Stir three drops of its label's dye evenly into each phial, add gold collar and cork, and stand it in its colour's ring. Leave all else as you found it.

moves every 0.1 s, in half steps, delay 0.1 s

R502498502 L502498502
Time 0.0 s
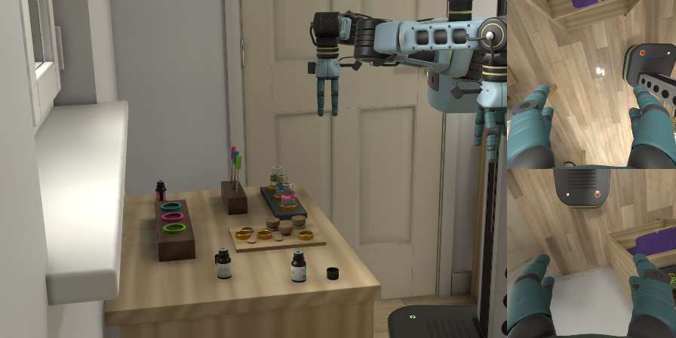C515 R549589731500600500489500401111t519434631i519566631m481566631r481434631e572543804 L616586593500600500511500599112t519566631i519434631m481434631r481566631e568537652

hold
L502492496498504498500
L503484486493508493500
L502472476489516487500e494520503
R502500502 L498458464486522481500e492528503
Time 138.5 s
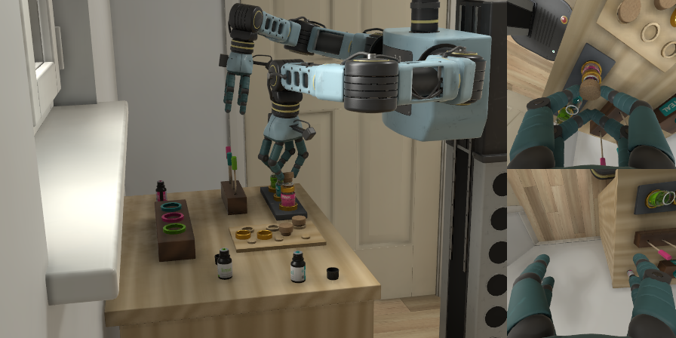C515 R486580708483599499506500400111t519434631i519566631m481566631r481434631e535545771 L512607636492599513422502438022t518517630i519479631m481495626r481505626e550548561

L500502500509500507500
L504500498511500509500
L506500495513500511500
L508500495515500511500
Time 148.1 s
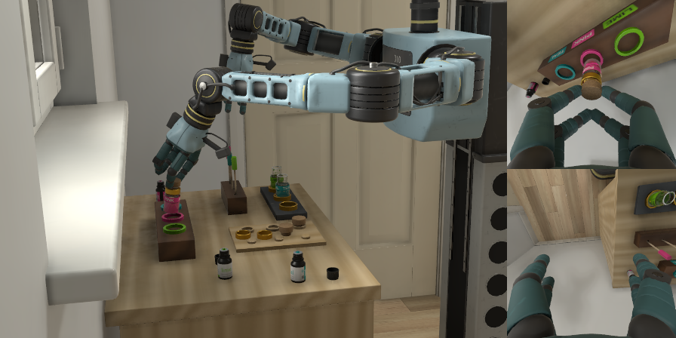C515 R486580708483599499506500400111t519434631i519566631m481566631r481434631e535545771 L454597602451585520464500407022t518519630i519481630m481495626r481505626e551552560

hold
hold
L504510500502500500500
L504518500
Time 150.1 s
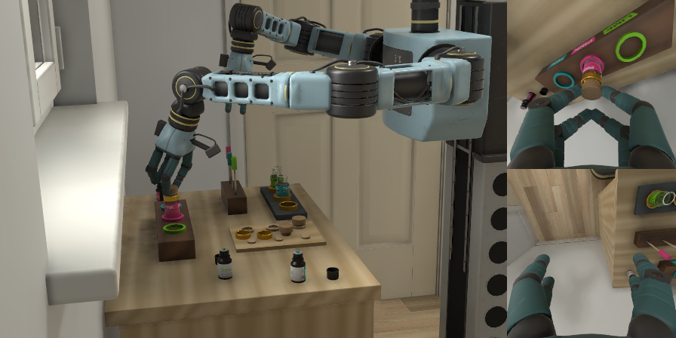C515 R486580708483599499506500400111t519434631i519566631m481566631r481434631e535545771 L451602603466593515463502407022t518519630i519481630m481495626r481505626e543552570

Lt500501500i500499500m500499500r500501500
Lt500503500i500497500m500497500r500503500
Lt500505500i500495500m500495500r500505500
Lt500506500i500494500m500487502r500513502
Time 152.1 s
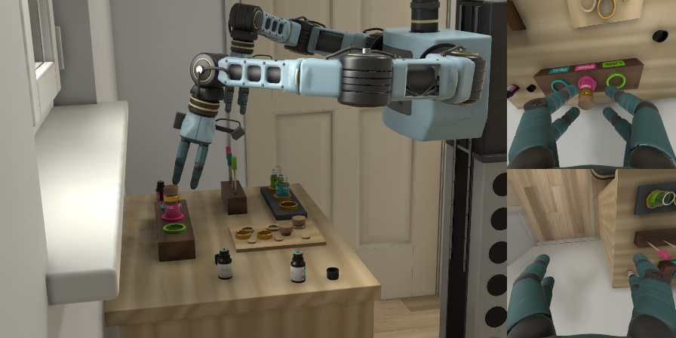C515 R486580708483599499506500400111t519434631i519566631m481566631r481434631e535545771 L465598598473596500507502400036t518526631i519474632m481475631r481525631e548546564

L570540475506422477500e515502484
L568548475508422479500
L566552475508424481500
L562558478510430483500
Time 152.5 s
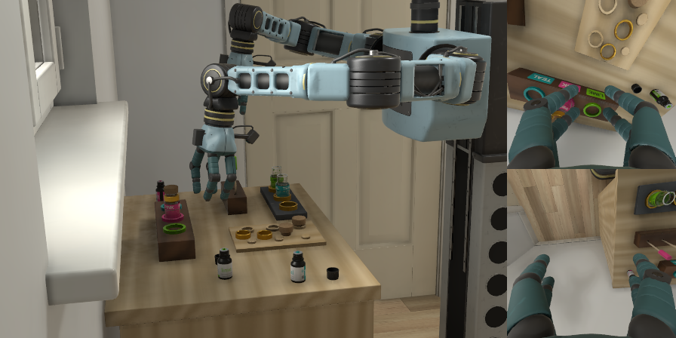C515 R486580708483599499506500400111t519434631i519566631m481566631r481434631e535545771 L479606593488599494556502417036t518526631i519474632m481475631r481525631e552547559

L554558479511440485500
L546552481509454489500
L537542486505468493500
L523526492504482496500
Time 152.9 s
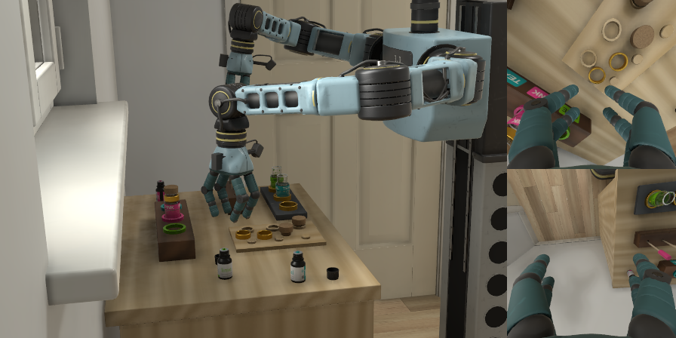C515 R486580708483599499506500400111t519434631i519566631m481566631r481434631e535545771 L486614590496600497577501436036t518526631i519474632m481475631r481525631e555550556

L512512497
hold
hold
hold
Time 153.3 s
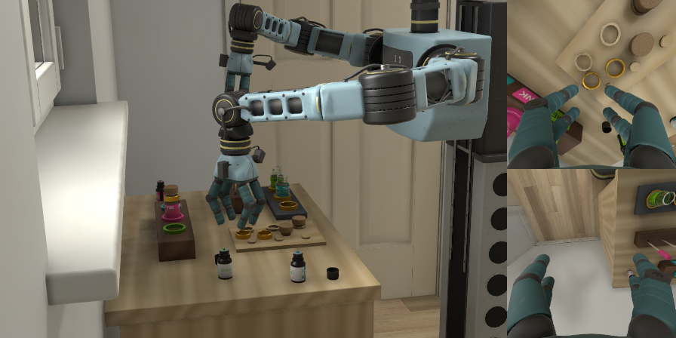C515 R486580708483599499506500400111t519434631i519566631m481566631r481434631e535545771 L488617589498600497580500441036t518526631i519474632m481475631r481525631e557552555

L502520502500496500500
L504540502500494500500
L504550502500494500500
L502542500
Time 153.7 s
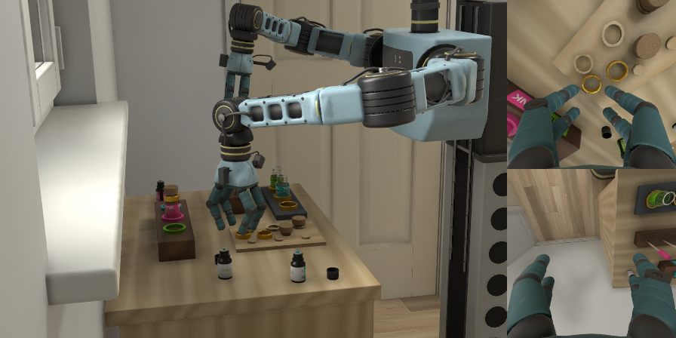C515 R486580708483599499506500400111t519434631i519566631m481566631r481434631e535545771 L488621589498600497582500442036t518526631i519474632m481475631r481525631e556553555

L502526500
hold
Lt501500500i500499500
L502506500
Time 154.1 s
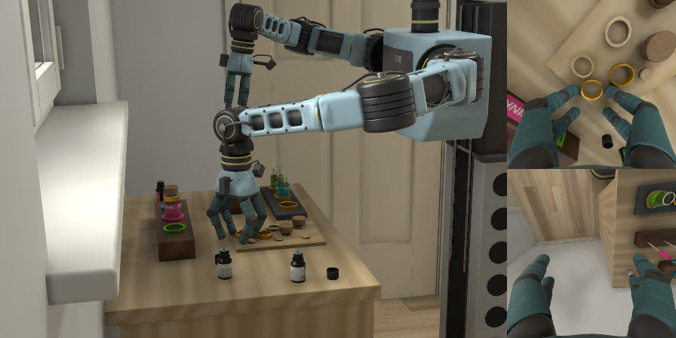C515 R486580708483599499506500400111t519434631i519566631m481566631r481434631e535545771 L488625589498600498582500443035t518526631i519475631m481475631r481525631e556555555

hold
hold
Lt500495500i500505500m500504500r500496500
hold
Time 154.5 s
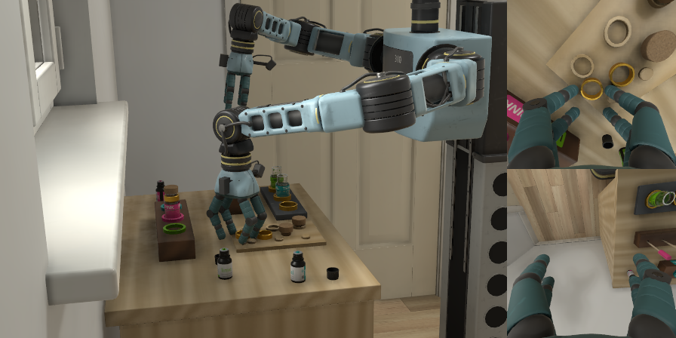C515 R486580708483599499506500400111t519434631i519566631m481566631r481434631e535545771 L488625589498600498582500443035t519526631i519474631m481475631r481525631e556555555

Lr500496500
Lt500495500m500504501r500496501
Lt500495500i500506500m500504501r500496501
Li500501499m500504500r500496500
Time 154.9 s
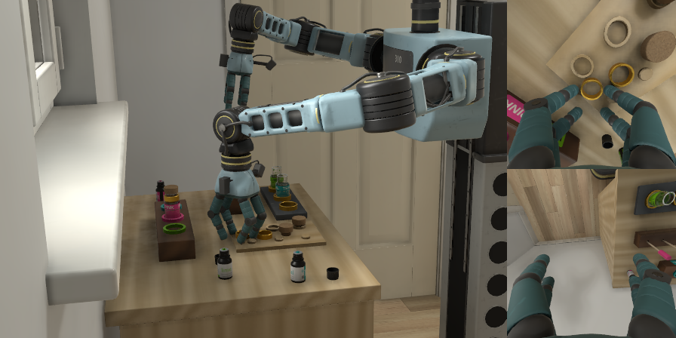C515 R486580708483599499506500400111t519434631i519566631m481566631r481434631e535545771 L488625589498600498582500443033t518524631i519475631m481479631r481521631e556555555

Lt500494500
hold
Lt500496499i500505499m500505499r500495499
Lt500490496i500515496m500514495r500486495
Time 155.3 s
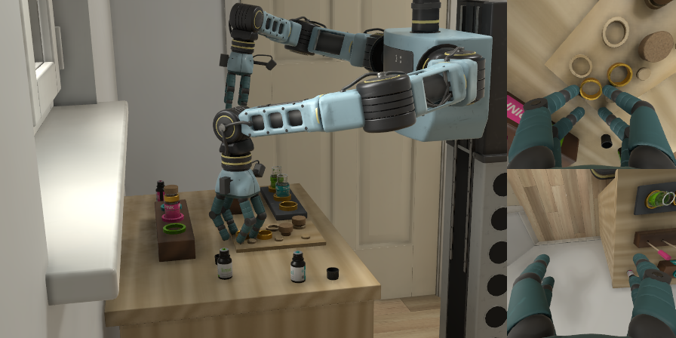C515 R486580708483599499506500400111t519434631i519566631m481566631r481434631e535545771 L489625589499600497582500443030t518522632i519476631m481483631r481517631e556555556

Lt500484494i500523492m500522491r500478491
Lt500482493i500523491m500521490r500479490
Lt500482494i500521492m500513493r500486493
hold
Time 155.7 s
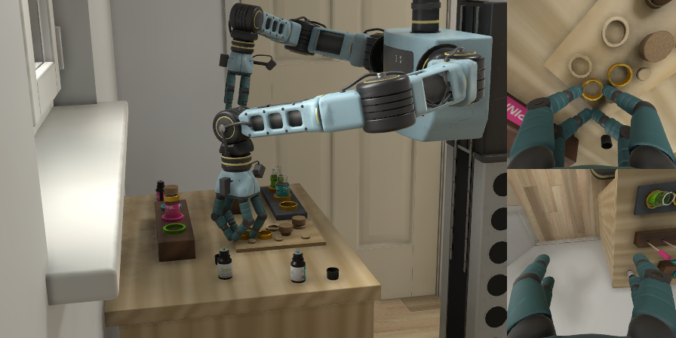C515 R486580708483599499506500400111t519434631i519566631m481566631r481434631e535545771 L489625589499600497582499443025t518522630i519481630m481494627r481505627e556555556

hold
L500482502
L501458506e500478498
L507426527496500502500
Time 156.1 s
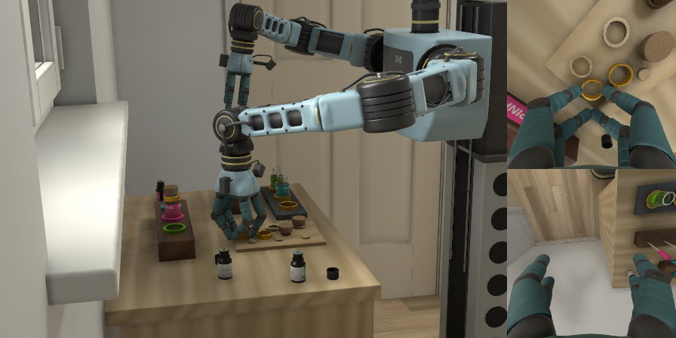C515 R486580708483599499506500400111t519434631i519566631m481566631r481434631e535545771 L488624589498600498582500443025t518520630i519480630m481494627r481505627e556555556

L518406555494500505500i500523491
L527400590492502505500
L534406615493502507500
L538420635491502507500e457458551
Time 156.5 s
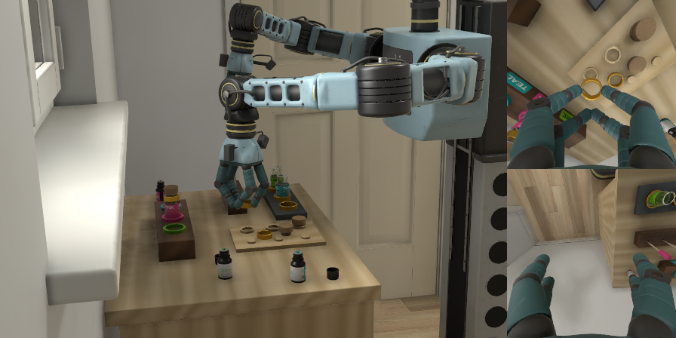C515 R486580708483599499506500400111t519434631i519566631m481566631r481434631e535545771 L491609600496600494582500443025t518520630i519479631m481494627r481505627e555549556

L541436645491502507500e448460565
L543458652489502507500e442464582
L546478656489502507500e439478595
L546494658489502507500e439484611
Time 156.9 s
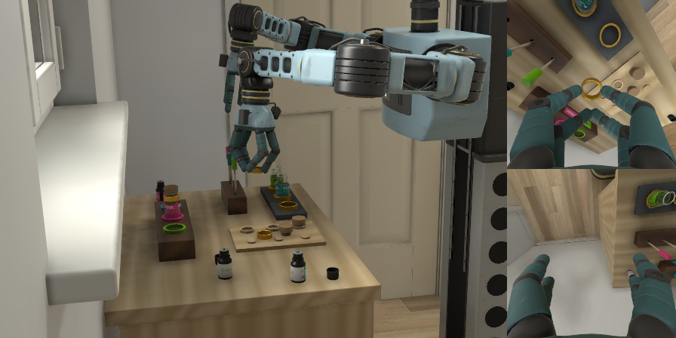C515 R486580708483599499506500400111t519434631i519566631m481566631r481434631e535545771 L497599624491599488581500442025t518520630i519479631m481494627r481505627e547542566

L546504658491502507500t500485495i500524490e445490618
L543510648493502507500e454496623
L540512635e466500618
L533510607498502504500
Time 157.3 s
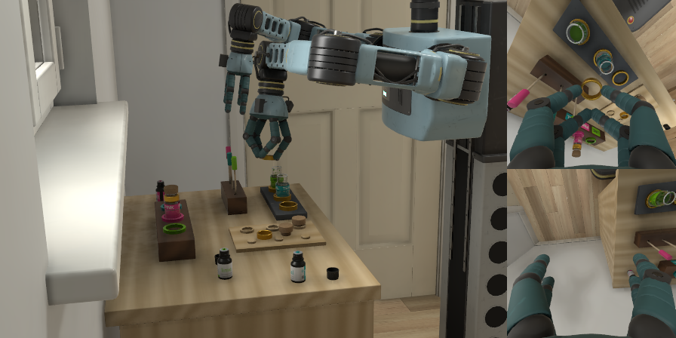C515 R486580708483599499506500400111t519434631i519566631m481566631r481434631e535545771 L505599653487597481581499441025t518520630i519479631m481494627r481505627e536540591

L524508578
L514506543500500502500
L508502517
hold
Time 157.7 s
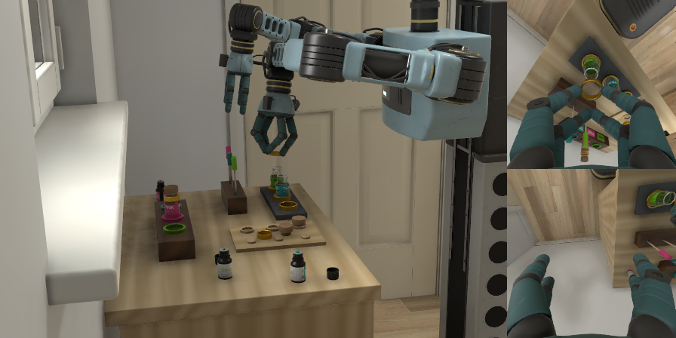C515 R486580708483599499506500400111t519434631i519566631m481566631r481434631e535545771 L508601664486597480581500441025t518520630i519479631m481494627r481505627e534540601

hold
hold
hold
hold
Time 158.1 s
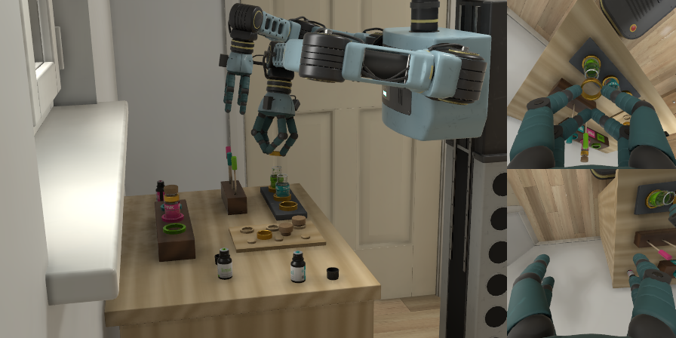C515 R486580708483599499506500400111t519434631i519566631m481566631r481434631e535545771 L508600664486597481581500441025t518520630i519479631m481494627r481505627e534540601

L502500496
hold
hold
hold
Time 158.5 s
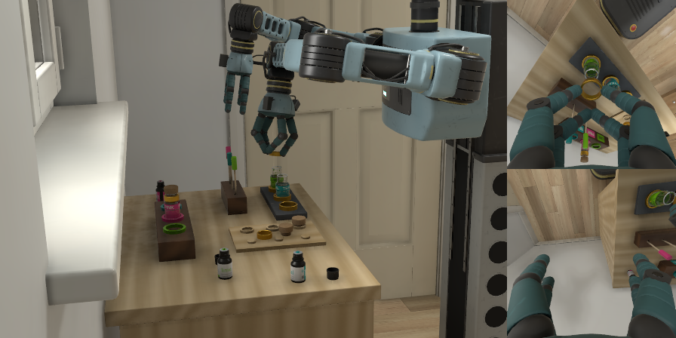C515 R486580708483599499506500400111t519434631i519566631m481566631r481434631e535545771 L508601664486597481581500441025t518520630i519479631m481494627r481505627e534540600

hold
L504516504500502504500
L509532505501502508500
L509540505
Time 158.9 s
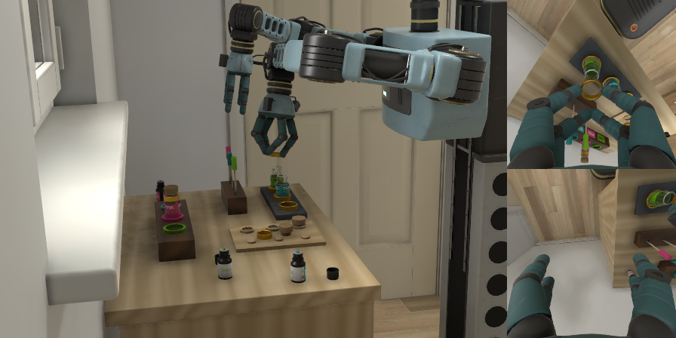C515 R486580708483599499506500400111t519434631i519566631m481566631r481434631e535545771 L508603664484597481580501440025t518520630i519479631m481494627r481505627e534541601

L506534501503502506500
L502524498i500525489
L499514494504500500500
L499508492506500495500
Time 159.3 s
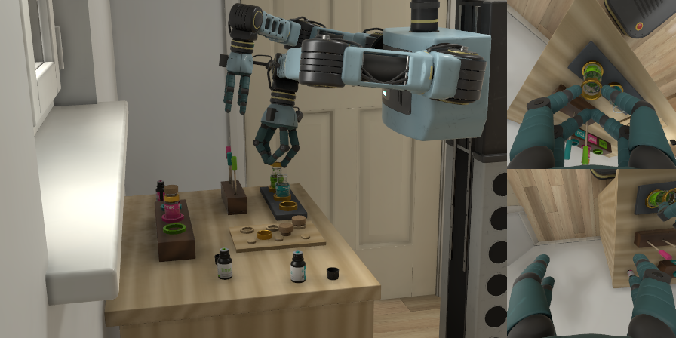C515 R486580708483599499506500400111t519434631i519566631m481566631r481434631e535545771 L509608664482597482580504440025t518520630i519480631m481494627r481505627e534543600

L497504492509500493500
L499504494511500493500
L500506496513500491500
L502508496515500490500
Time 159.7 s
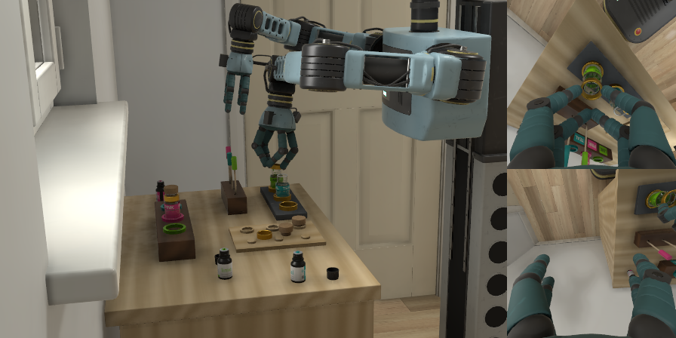C515 R486580708483599499506500400111t519434631i519566631m481566631r481434631e535545771 L508609664486598488580504440025t518520630i519480631m481494627r481505627e534545597

L500510496515500488500
L502516496515500488500
L502522498513500491500
L502518498
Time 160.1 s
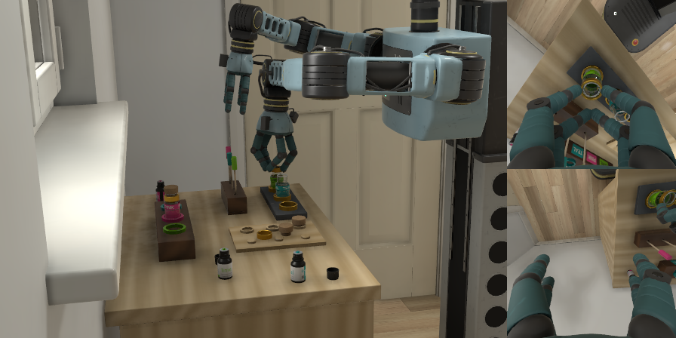C515 R486580708483599499506500400111t519434631i519566631m481566631r481434631e535545771 L508612664493600496580504440025t518520630i519480631m481494627r481505627e534549593

hold
L502502498502500500500
hold
hold
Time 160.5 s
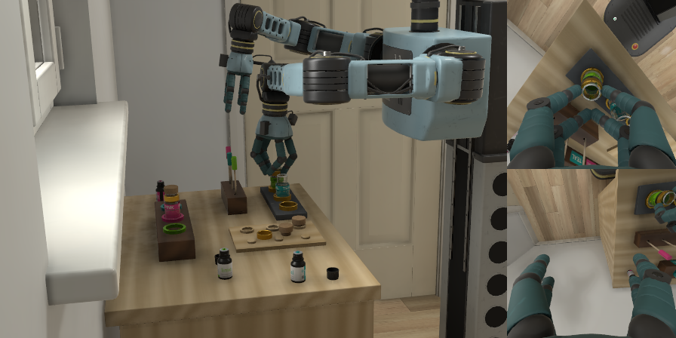C515 R486580708483599499506500400111t519434631i519566631m481566631r481434631e535545771 L508613664494600498580504441025t518520630i519480631m481494627r481505627e535550592

hold
Lt500489497i500519492m500509495r500491495
Lt500496499i500507498m500503499r500497499
L502500500t500501500i500499500m500499500r500501500
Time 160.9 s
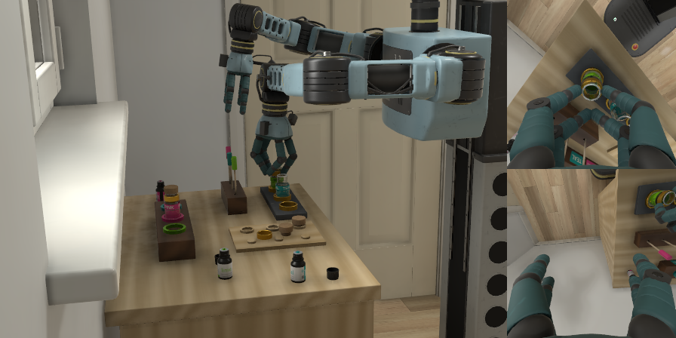C515 R486580708483599499506500400111t519434631i519566631m481566631r481434631e535545771 L508613664494600499580504441025t518520630i519480631m481494627r481505627e535550592

Lt500503500i500497500m500497500r500503500
Lt500505500i500495500m500495500r500505500
Lt500510500i500490500m500483502r500517502
Lt500508500i500493500m500482503r500518503
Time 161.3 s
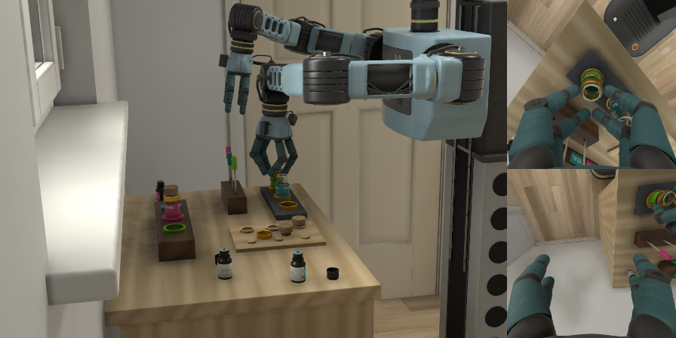C515 R486580708483599499506500400111t519434631i519566631m481566631r481434631e535545771 L508613664494600498580504441033t518525631i519475631m481490627r481509628e535550592

Lt500503500i500497500m500485503r500516503
Lm500491502
Lm500495501r500505501
L502498498
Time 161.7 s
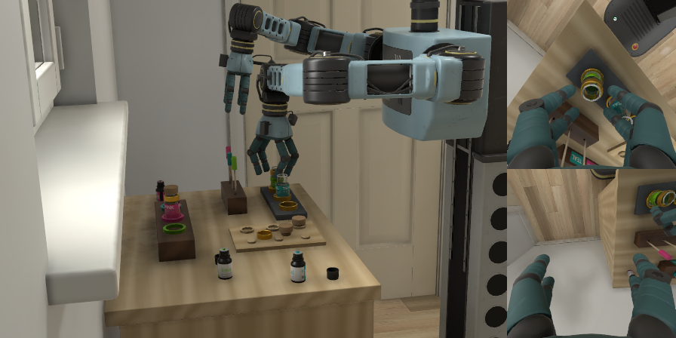C515 R486580708483599499506500400111t519434631i519566631m481566631r481434631e535545771 L508613664494600498580504441043t518530631i519471631m481473631r481527631e535550592

Lm500498500r500502500
L502494498
L504480498
L503462494498502500500
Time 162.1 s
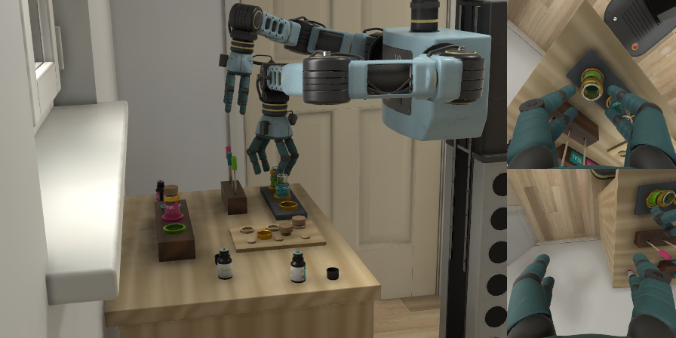C515 R486580708483599499506500400111t519434631i519566631m481566631r481434631e535545771 L508613664494600498580504441043t518530631i519471631m481471631r481529631e535550592

L503448474496508502500e508468479
L503444445494518503500e514464460
L503454407491528507500e527468427
L504466377487538509500e540476401
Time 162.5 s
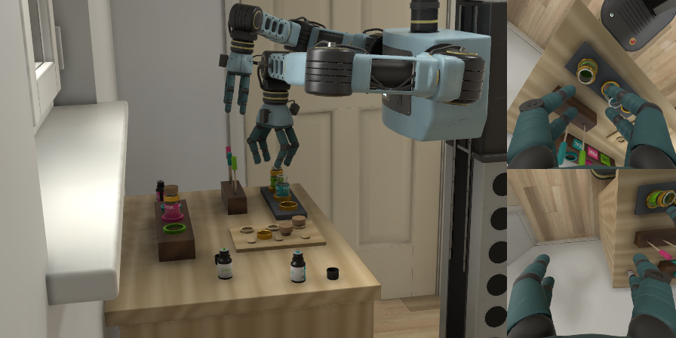C515 R486580708483599499506500400111t519434631i519566631m481566631r481434631e535545771 L508603656491600496575504434043t518530631i519471631m481471631r481529631e537544585

L506480357485544512500e555484386
L505488349483550514500e568492381
L505498349483552516500e583498381
L505508349484554518500
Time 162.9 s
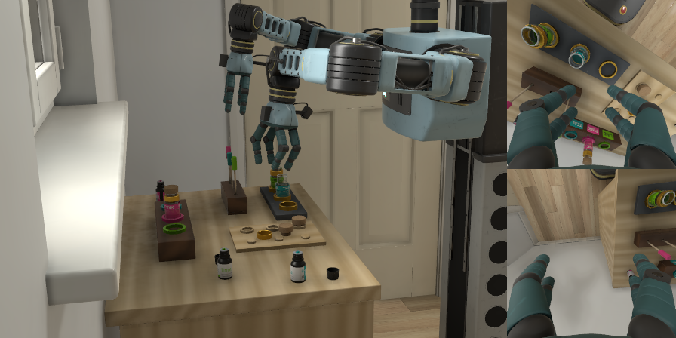C515 R486580708483599499506500400111t519434631i519566631m481566631r481434631e535545771 L508601631481598492553503415043t518530631i519471631m481471631r481529631e548542565

L505526353486552519500
L506542357488548519500
L507552371489542515500
L507554387491534513500
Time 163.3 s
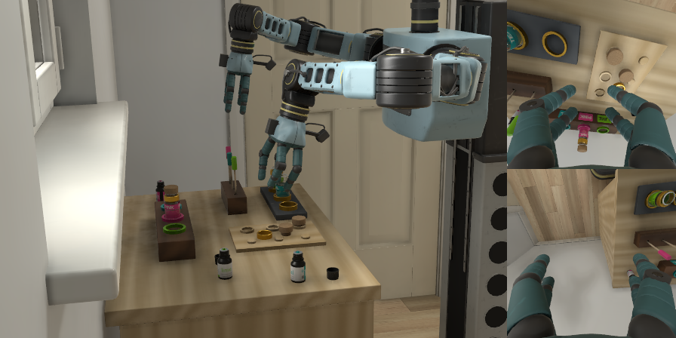C515 R486580708483599499506500400111t519434631i519566631m481566631r481434631e535545771 L508605609469595493529502404043t518530631i519471631m481471631r481529631e563545551

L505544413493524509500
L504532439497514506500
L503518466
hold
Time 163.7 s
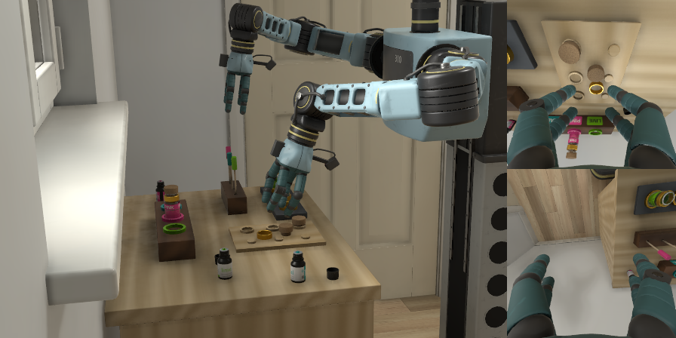C515 R486580708483599499506500400111t519434631i519566631m481566631r481434631e535545771 L509613595463593495515500401043t518530631i519471631m481471631r481529631e579550542

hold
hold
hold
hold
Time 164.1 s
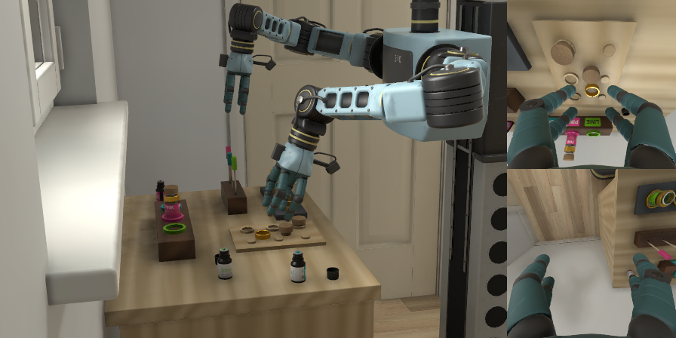C515 R486580708483599499506500400111t519434631i519566631m481566631r481434631e535545771 L509613594463593495515500401043t518530631i519471631m481471631r481529631e581551541

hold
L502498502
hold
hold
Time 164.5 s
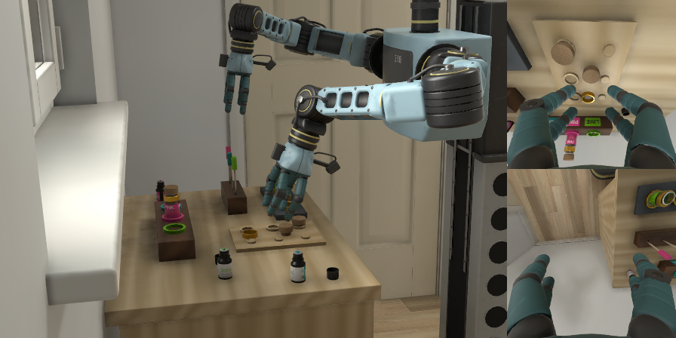C515 R486580708483599499506500400111t519434631i519566631m481566631r481434631e535545771 L509613594463593495515500401043t518530631i519471631m481471631r481529631e581551541

L502516502
L502534502
L502546502e490508505
L502544502e488506503
